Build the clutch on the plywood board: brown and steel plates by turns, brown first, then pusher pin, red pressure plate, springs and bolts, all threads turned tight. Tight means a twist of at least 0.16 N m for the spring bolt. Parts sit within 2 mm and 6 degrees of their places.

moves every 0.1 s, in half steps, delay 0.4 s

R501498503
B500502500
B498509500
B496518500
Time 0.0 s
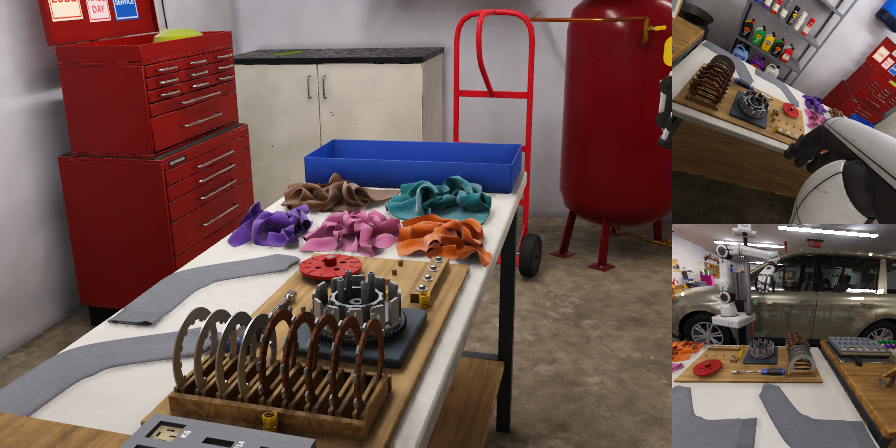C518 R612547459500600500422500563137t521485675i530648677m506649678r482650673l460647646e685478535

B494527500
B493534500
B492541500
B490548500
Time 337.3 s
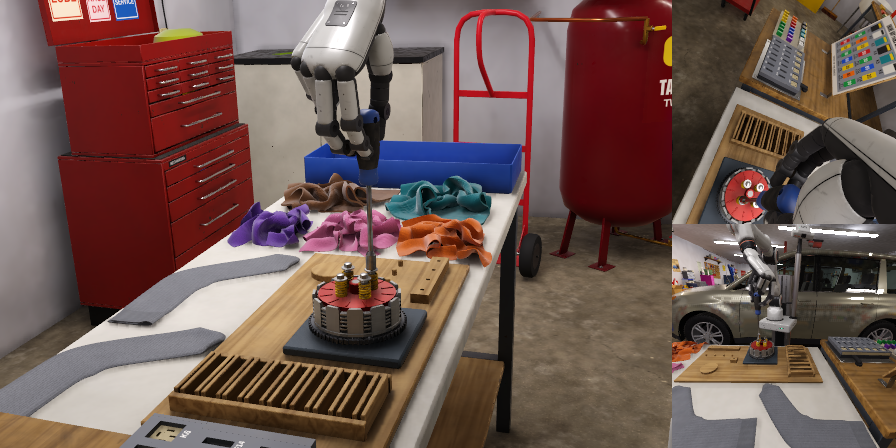C518 R507551503516596523435528429026t522542676i534590678m508589678r485561579l469559572e602487460

R503498504504580502500
R503498504504580502500
R503498504503580504500
R505498504502582501500
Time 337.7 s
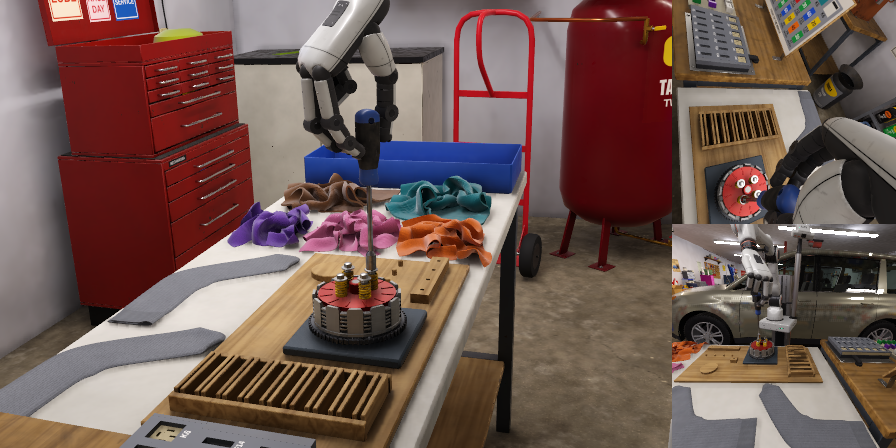C518 R507551503526596512409528469026t522542676i534590678m508589678r485561579l469559572e607484456

R505498504502580501500
R504498502502580501500
R505498503503582499500
R507498503503586499500t501515496i498490497m500492497
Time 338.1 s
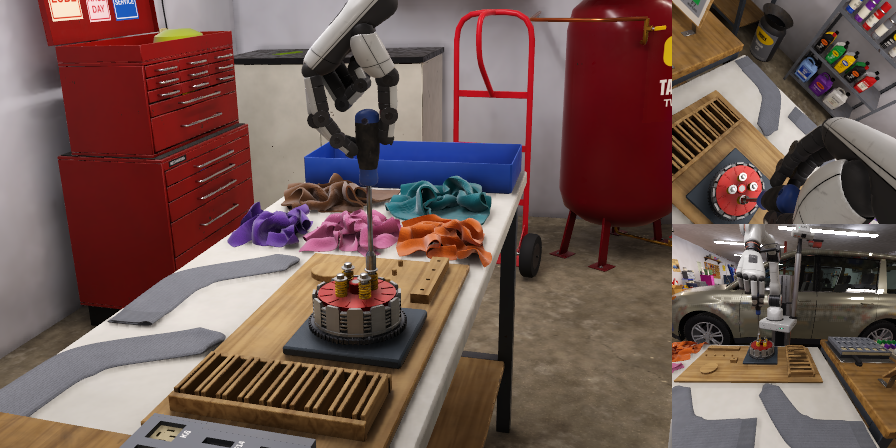C518 R507551503527596494410527534026t522542676i534590678m508589678r485561579l469559572e613482451

R507498503501594498500
R508498502501598498500
R506500501502602496500
R507500499500602496500
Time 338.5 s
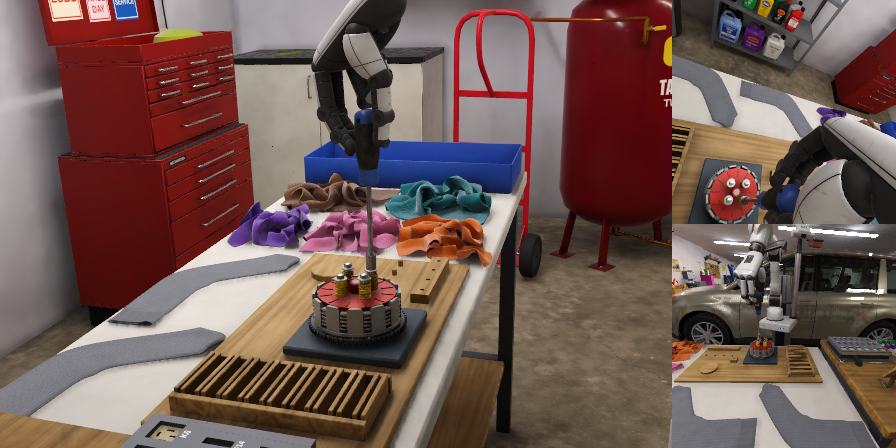C518 R508551503517596479447527581026t522542676i534590678m508589678r485561579l469559572e612482449

R507498499499602497500
R508500497499604497500
R506500496497606496500
R506500496496604498500
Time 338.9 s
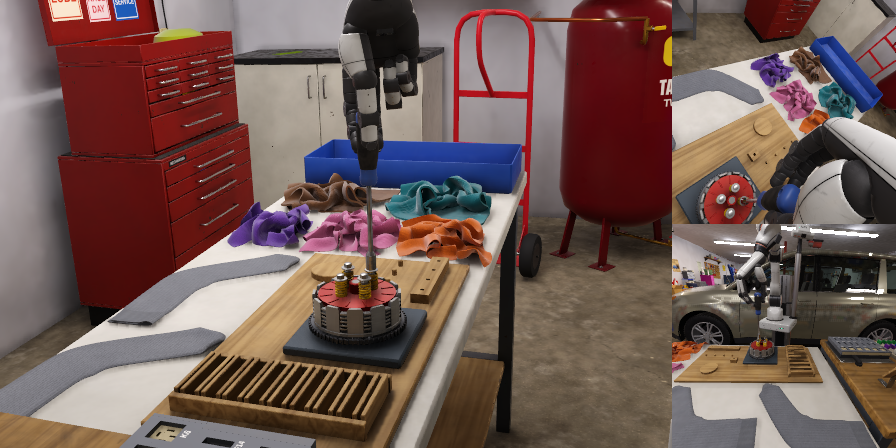C518 R508551503500596474508526596026t521542676i534590678m508590678r485561579l469559572e606484450

R506500496496604498500
R505500494496604498500
R503500495498602499500
R503500495498598499500
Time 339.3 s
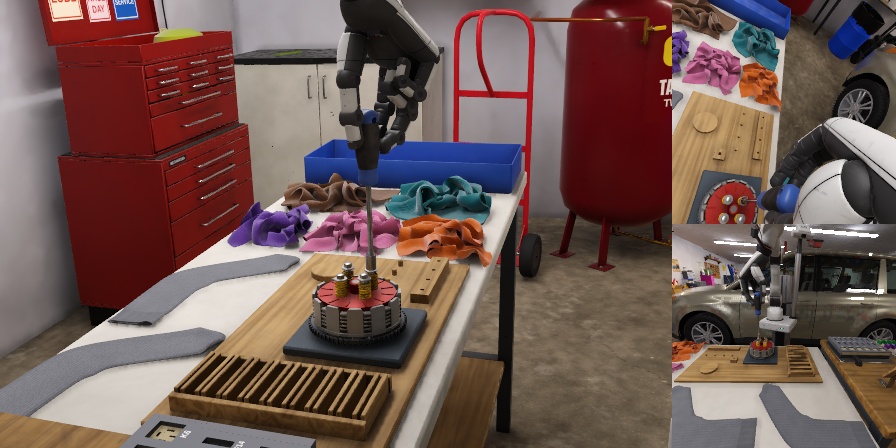C518 R508551503479596483580527554027t521542676i534590678m508590678r485561579l469559572e593491456

R503500495497592501500
R502498496496584503500
R502498496496578503500
R501498498497570501500
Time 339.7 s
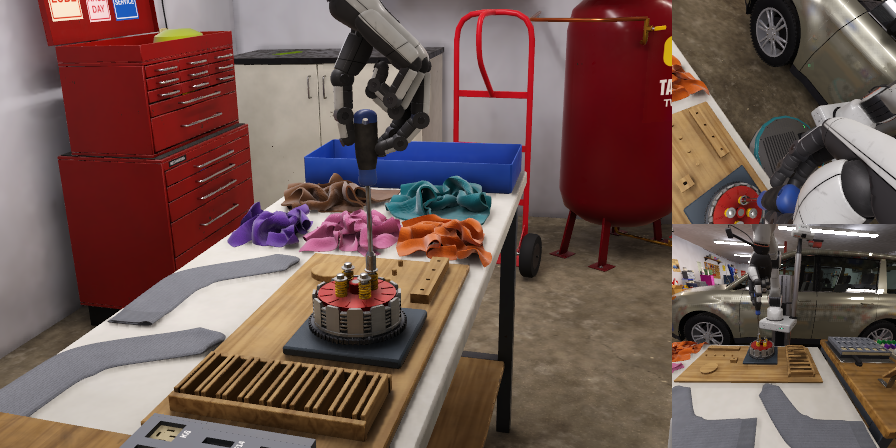C518 R508551504473596501596527491027t521542676i534590678m508590678r485561579l469559572e587496460

R501498498499560502500
R501498498499544502500
R503498499498520504500
R503498499498506504500
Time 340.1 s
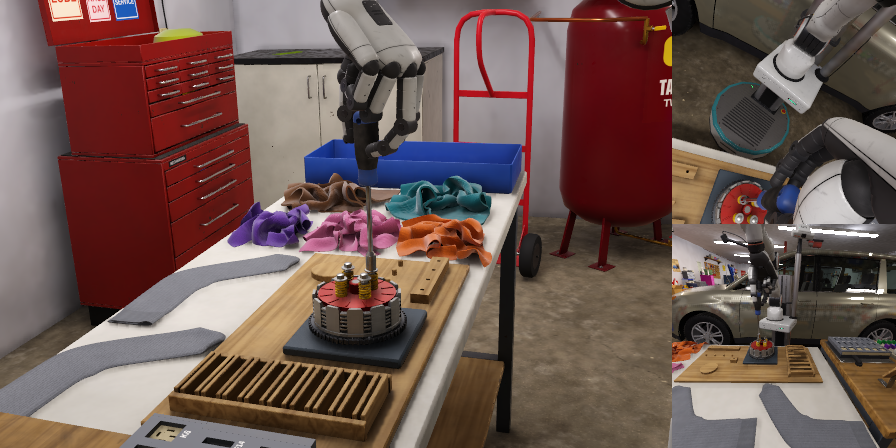C518 R508551503480596518566527430026t521542676i534590678m508589678r485561579l469559572e586498465

hold
hold
R504498502502500501500t501508498i499494498m500495498
R504500502506496501500t500501500i500499500m500499500
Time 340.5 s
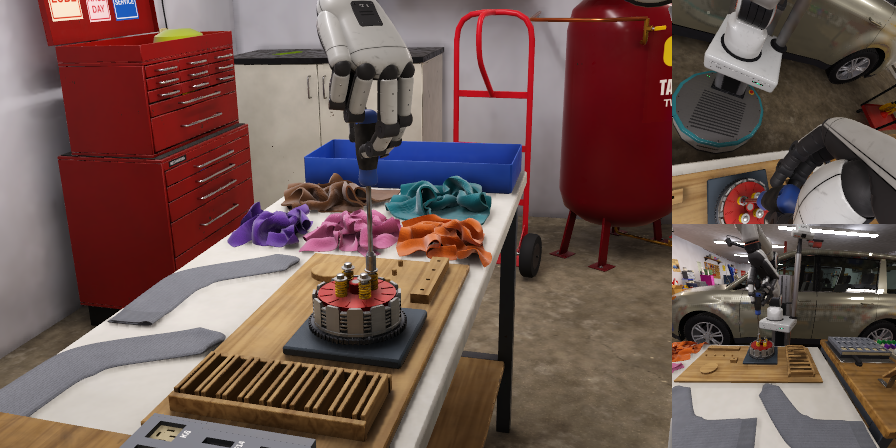C518 R508551503485596523545527415026t521542676i534590678m508589678r485561579l469559572e587497465

R504500500508478502500t500499500i500501500m500501500
R505498498506456501500t500499500i500502500m500502500
R506500501506432501500t500499500i500503500m500503500
R507500503506414501500t500499500m500503500
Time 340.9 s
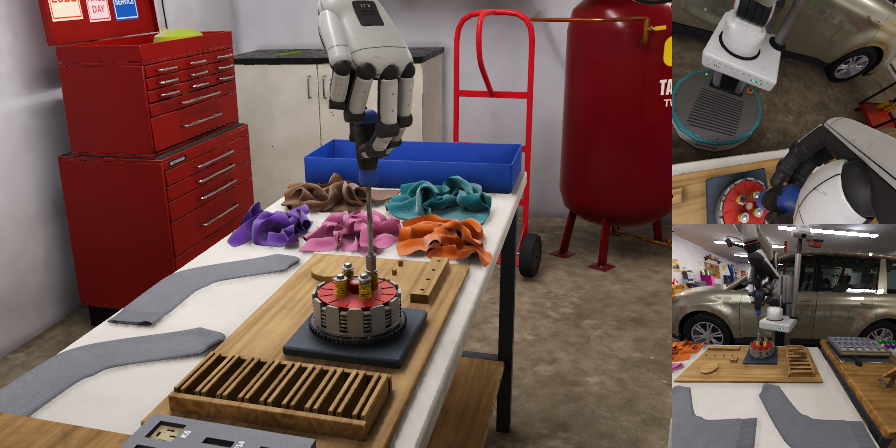C518 R508551503484596523544527415027t521542676i534590678m508589678r485561579l469559572e588496465

R507498503504406500500i500502500
R506498505503400499500t500499499
R505500507501398498500t500500499m500502500r500499502l500499502
R503498508501396498500t500499500r501496505l501498505
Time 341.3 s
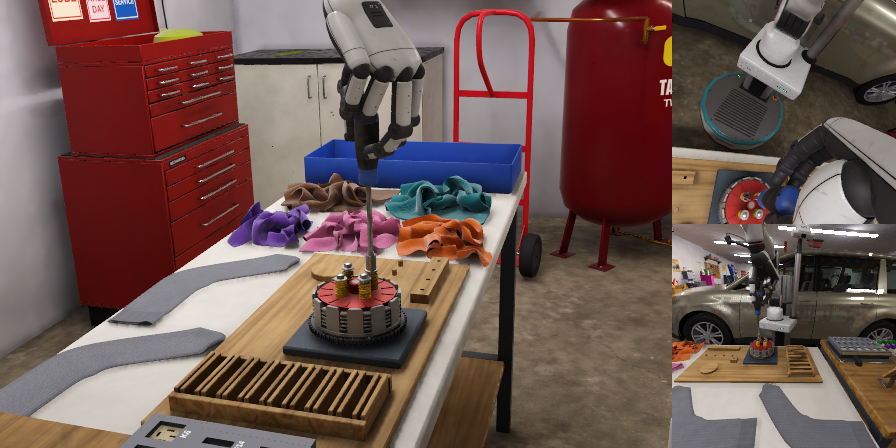C518 R508551503476595521568532434032t521539676i534592678m508591678r485561579l469559572e589495462

R500498509503396499500t500500501r501497509l500498504
R499498506503398499500m501500500r500500506l501498507
R499496506502398501500r500499504l501500505
R497496505502398501500i499501500r500500503l501500504
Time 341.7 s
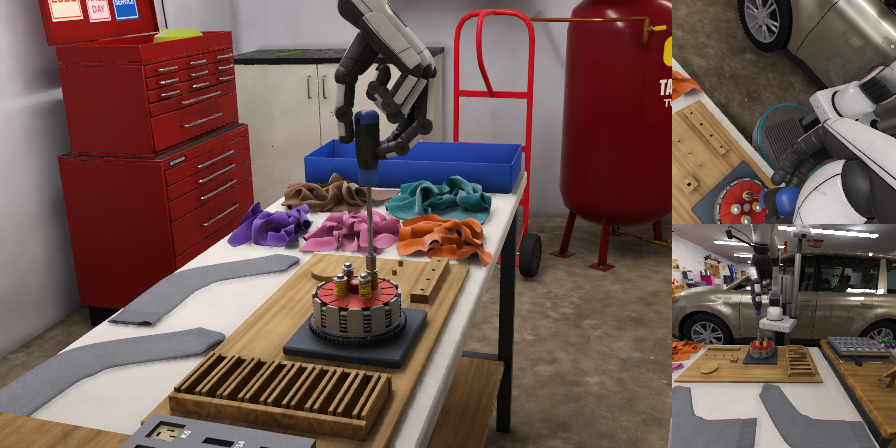C518 R508551503467594496594533509035t521538676i534594678m508594678r486560581l468559573e594490457

R497496505502398501500r500500503l500500502
R496496503501398503500r500500503l500500502
R496496500501398503500r500500503l500500502
R495496497503400504500l501499502
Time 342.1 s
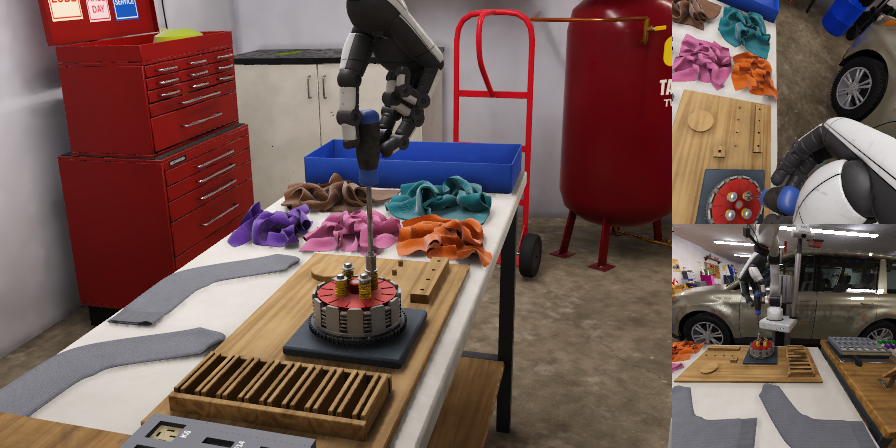C518 R508551504477594476567533567035t521538677i534594678m509595678r486558588l469556580e599487454

R495498497503402504500r500499502
R496496498500404504500
R497496496500408504500
R499496497500416504500
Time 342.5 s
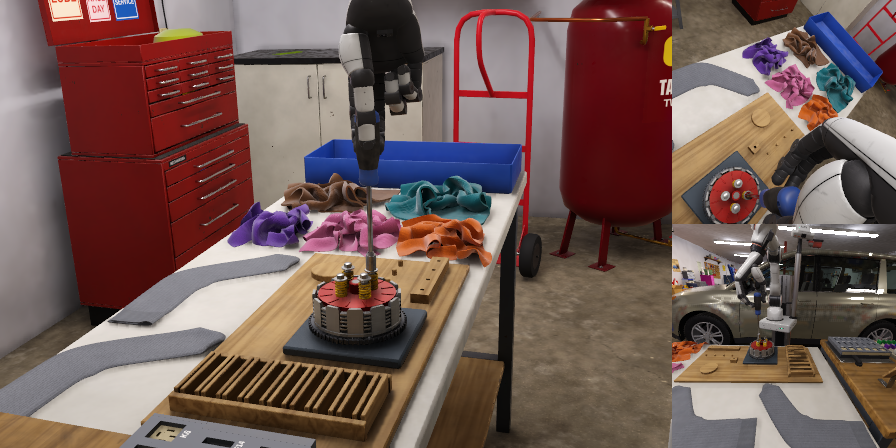C518 R508551504502594466500534594036t521538677i533595678m509595678r486558592l469557583e606484452

R498496495498416504500
R500498496498414504500
R501498494498416504500
R503498493499414502500
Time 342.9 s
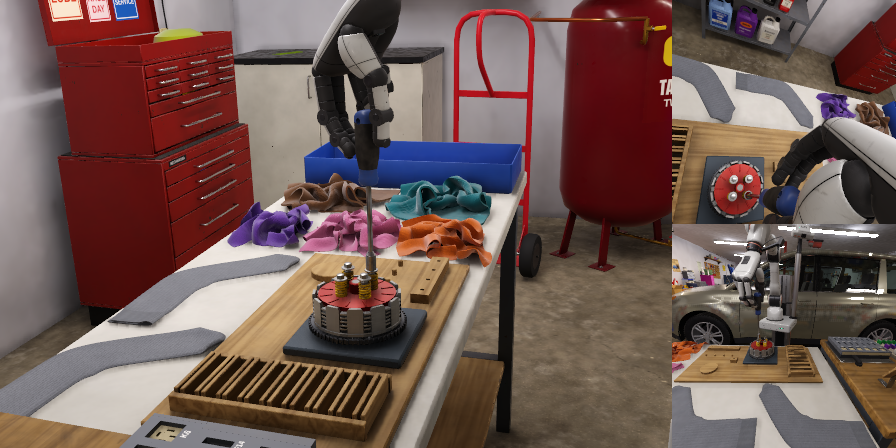C518 R507551504524594476437534569036t521538677i533595678m509595678r486557594l470556585e609483452

R503496495499416502500
R503498495497416501500
R505498494497416501500
R507500495498416499500
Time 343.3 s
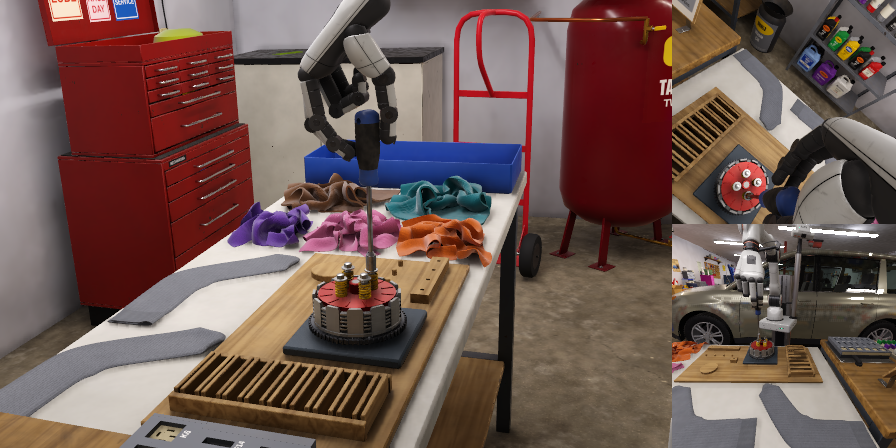C518 R507551503533594496407534516036t521538677i533595678m509595678r486557594l470556585e607484455

R507498495498414499500
R507498495496414498500
R509498495499416497500t500499500
R508500497499418497500
